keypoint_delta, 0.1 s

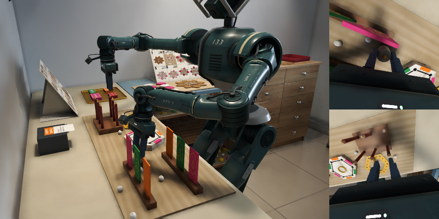R -268 322 1219, 0 100 1, -41 0 91, 25. L -98 458 827, -14 99 -9, -56 0 83, 35. Base. Camera 1294, 0 34 94, 100 1 0

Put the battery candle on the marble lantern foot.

R500500500 L501464521504501497495501505
